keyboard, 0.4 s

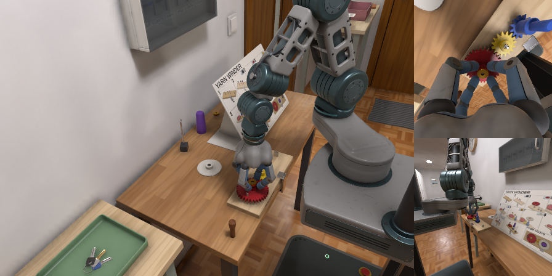R 94 667 665, 0 100 0, 80 0 -60, 31, tips 0 -25 158, 25 0 158, 0 25 157, -25 0 158. Base. Camera 1500, -4 60 80, 100 7 0

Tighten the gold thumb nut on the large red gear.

> f4 q29 x2 thumb 0 3 0 index -2 0 0 middle 0 -2 -1 ring 3 0 1
